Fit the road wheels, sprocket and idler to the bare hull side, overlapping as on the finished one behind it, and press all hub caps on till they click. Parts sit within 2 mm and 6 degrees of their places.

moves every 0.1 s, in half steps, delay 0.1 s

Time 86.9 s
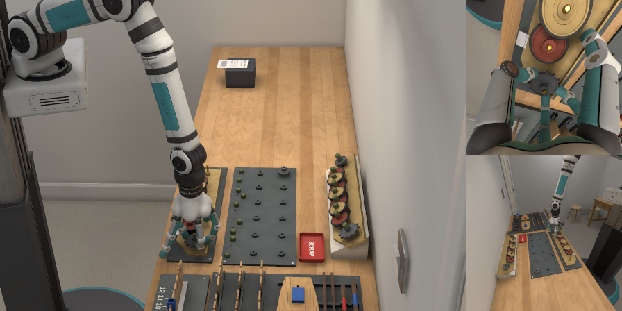C532 R468787613500600500582500443042t500470645i589471645m515525645r485525645l406469644e438629632

Rt500500499m501500500r499500500
Rt500499500i502499499m501501500r498500500
Rt500494500i507498497m504504500r494504500l495498497
Rt500492502i513496493m506505501r492506501l490497493
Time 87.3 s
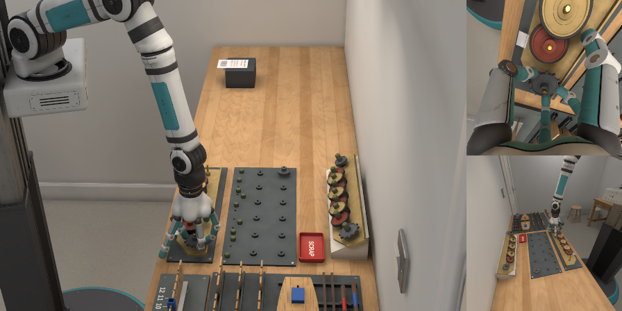C532 R467787613500600500582500443046t500469645i589471645m516526645r485527645l405469643e438629632

R498484500t500491502i513496492m508506501r491506501l488496491
R498466502t500496501i513496491m505503501r495503501l492498494
R506452512t500499500i511496492m502501500r499500500l493498494
R517448524500498500500t500501500i510497492r501499500l493498494
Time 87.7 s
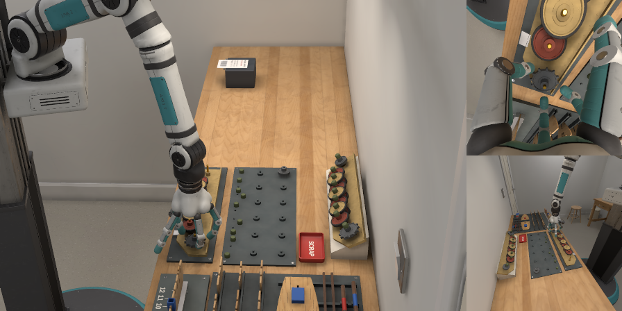C532 R467784613500600500582500443063t500461647i602467637m523532646r477532646l395466636e437626633

R531462547500496500500m499500500
R548484567500494500500l496499496
R556496579500494500500l498499498
R560498583500494500500
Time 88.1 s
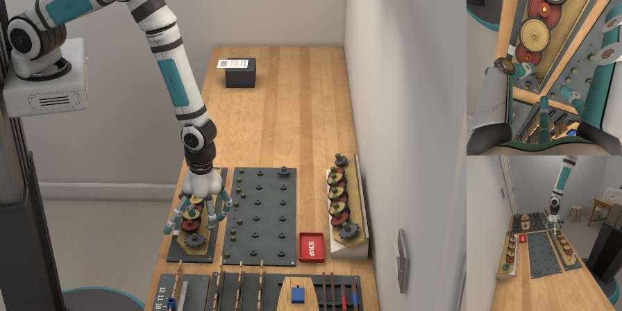C532 R474776622500600500584500445061t500461646i612464630m523532646r477531646l388464630e439620641

R560498585500494500500
R560498583502494500500
R560498583502494498500
R560498583502494498500
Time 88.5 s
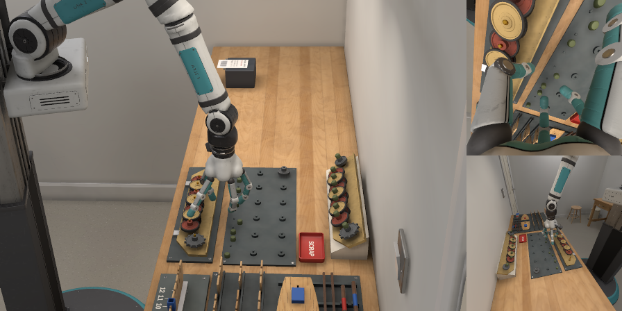C532 R489776643499600500586500449061t500461646i612464629m522532646r477531646l387463629e445622654

R558498583500494500500
R560498583500494500500
R560498583502494498500
R560500583502494498500
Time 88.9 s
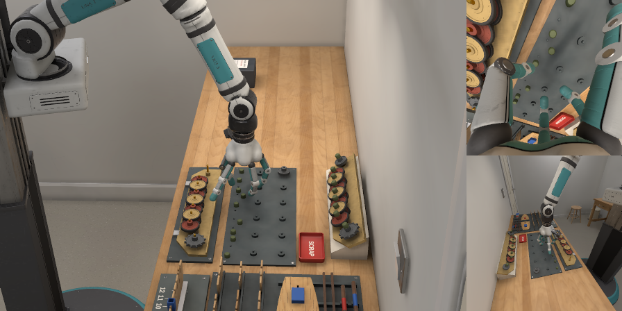C532 R503776661499600500588501453061t500461646i612464629m522532646r477531646l387463629e450626666

R560498583500494500500
R560498583500494500500
R560498583502494498500
R560500581502494498500
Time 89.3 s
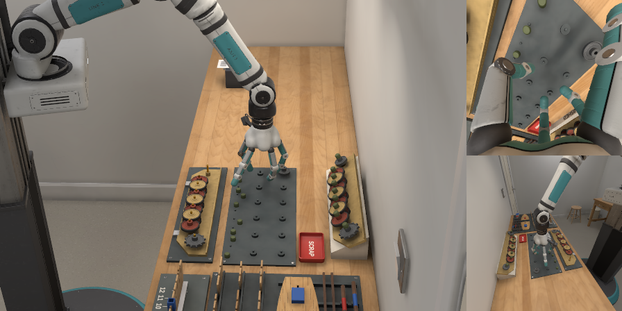C532 R516777679499600500591500457061t500461646i612464629m522532646r477531646l387463629e453632677

R558510579
R552520573500496500500
R539530553500496500500
R525530533502496498500
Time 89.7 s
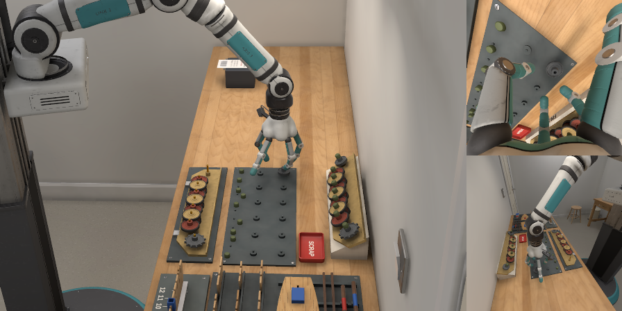C532 R528780696499600499592501461061t500461646i612464629m522532646r477531646l387463629e456644686

R510518514502498498500
R500504502
hold
hold
